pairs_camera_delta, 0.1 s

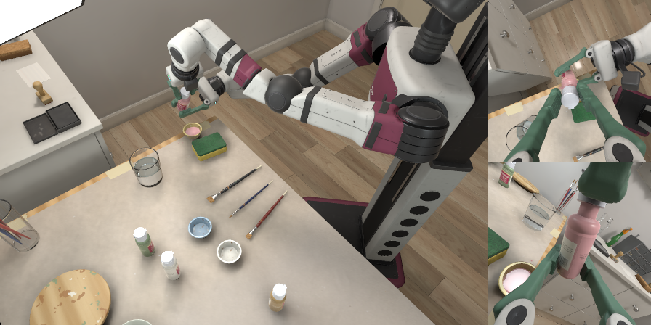R -200 -169 1060, -78 55 -29, -59 -80 9, 24. L -170 -204 975, -18 27 95, 87 -40 28, 25. Camera 819, 1 -63 -78

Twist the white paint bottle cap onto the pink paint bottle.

R: position x=+0 y=+0 z=+0 grip=-7 | L: position x=+1 y=+0 z=+2 grip=-9
